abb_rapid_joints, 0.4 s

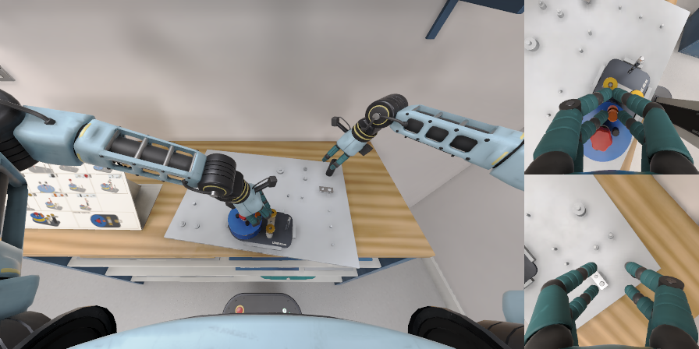R joints 94 57 -100 93 -85 67 -99, 551 -249 143, 20 21 -96, 70 -71 0, 37, tips 19 -27 131, 19 27 131, -19 27 131, -19 -27 131. L joints 109 32 -121 126 -98 40 -68, 368 -1 113, 12 -40 -91, -96 -28 0, 0, tips 18 8 130, 19 -6 130, -19 -12 131, -19 16 131. Torso joints 754. Base. Head 0 52. Camera 130 -1 587, 62 0 -78, 0 -100 0
T_ROB_R: MoveAbsJ [94.2,56.9,-100.0,93.5,-85.2,66.6,-99.2], vmax, fine, tool0;
T_ROB_R: g_MoveTo 37.3;
T_ROB_R: Set_thumb [18.7,-26.6,130.8];
T_ROB_R: Set_index [18.6,26.9,130.8];
T_ROB_R: Set_middle [-18.6,26.8,130.8];
T_ROB_R: Set_ring [-18.6,-26.8,131.1];
T_ROB_L: MoveAbsJ [109.1,31.9,-121.4,125.8,-98.3,40.4,-68.1], vmax, fine, tool0;
T_ROB_L: g_MoveTo 0.0;
T_ROB_L: Set_thumb [18.5,7.5,130.4];
T_ROB_L: Set_index [18.6,-6.0,130.5];
T_ROB_L: Set_middle [-18.6,-12.0,131.3];
T_ROB_L: Set_ring [-18.6,16.2,131.3];
Set_torso [753.7];
Set_base [0.0,0.0,0.0];
Set_head [0.1,51.5];

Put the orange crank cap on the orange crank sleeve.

T_ROB_R: g_MoveTo 37.4;
T_ROB_R: Set_thumb [18.7,-26.7,130.8];
T_ROB_R: Set_index [18.6,27.0,130.8];
T_ROB_R: Set_middle [-18.6,27.5,131.6];
T_ROB_R: Set_ring [-18.6,-26.6,131.1];
T_ROB_L: g_MoveTo 19.9;
T_ROB_L: Set_thumb [18.5,18.4,131.2];
T_ROB_L: Set_index [18.6,-17.7,131.4];
T_ROB_L: Set_middle [-18.6,-18.8,131.1];
T_ROB_L: Set_ring [-18.6,18.1,131.1];
